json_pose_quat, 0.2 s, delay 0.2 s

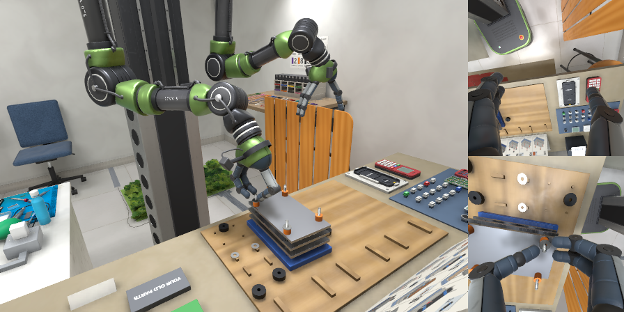R 456 -81 95, 0 1 -100, -100 -1 0, 16, tips 0 -17 129, 12 16 130, -12 16 130. L 371 320 221, 0 0 -100, 44 90 0, 126, tips 0 75 145, 12 -74 147, -12 -74 147. Base. Camera 857 -473 429, -71 60 -37, 66 75 -7
{"right": {"position": [0.456, -0.081, 0.095], "rotation": [0.004, -0.710, 0.705, 0.004], "gripper": 0.016, "thumb": [0.000, -0.017, 0.129], "index": [0.012, 0.016, 0.130], "middle": [-0.012, 0.016, 0.130]}, "left": {"position": [0.371, 0.320, 0.221], "rotation": [0.001, -0.228, -0.974, -0.002], "gripper": 0.126, "thumb": [0.000, 0.075, 0.145], "index": [0.012, -0.074, 0.147], "middle": [-0.012, -0.074, 0.147]}, "base": [0.000, 0.000, 0.000]}

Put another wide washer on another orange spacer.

{"right": {"position": [0.468, -0.094, 0.124], "rotation": [0.004, -0.697, 0.717, 0.004], "gripper": 0.024, "thumb": [0.000, -0.021, 0.129], "index": [0.012, 0.020, 0.130], "middle": [-0.012, 0.020, 0.130]}}
